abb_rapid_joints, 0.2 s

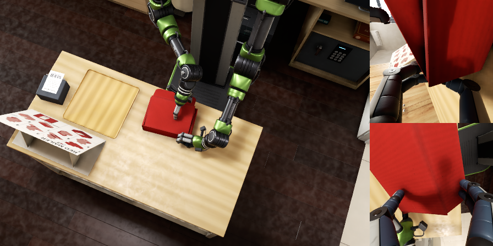R joints -42 -9 105 -34 -71 -123, 398 -18 888, 3 0 -100, -98 19 -3, 110, tips 0 -64 145, 12 63 147, -12 63 147. L joints -4 16 51 31 -62 -98, 545 11 822, 9 -92 -37, 7 38 -92, 0, tips 0 4 128, 12 -5 130, -12 -6 130. Torso joints 747. Base. Camera 1019 182 2548, -31 -9 -95, -32 95 1
T_ROB_R: MoveAbsJ [-42.2,-9.2,104.9,-34.3,-70.7,-122.6], vmax, fine, tool0;
T_ROB_R: g_MoveTo 109.9;
T_ROB_R: Set_thumb [0.0,-64.1,145.4];
T_ROB_R: Set_index [11.5,63.0,146.6];
T_ROB_R: Set_middle [-11.5,62.7,146.6];
T_ROB_L: MoveAbsJ [-3.9,16.0,51.1,31.2,-61.6,-98.4], vmax, fine, tool0;
T_ROB_L: g_MoveTo 0.0;
T_ROB_L: Set_thumb [0.0,3.7,128.3];
T_ROB_L: Set_index [11.5,-4.6,130.3];
T_ROB_L: Set_middle [-11.5,-6.0,130.2];
Set_torso [747.2];
Set_base [0.0,0.0,0.0];

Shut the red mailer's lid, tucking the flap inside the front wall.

T_ROB_R: MoveAbsJ [-49.8,-15.0,101.9,-49.3,-62.9,-104.3], vmax, fine, tool0;
T_ROB_R: g_MoveTo 110.2;
T_ROB_R: Set_thumb [0.0,-63.7,145.5];
T_ROB_R: Set_index [11.5,62.8,146.6];
T_ROB_R: Set_middle [-11.5,63.0,146.9];
T_ROB_L: Set_thumb [0.0,3.4,127.9];
T_ROB_L: Set_index [11.5,-3.4,130.1];
T_ROB_L: Set_middle [-11.5,-5.3,129.9];
Set_base [0.1,-0.1,0.0];
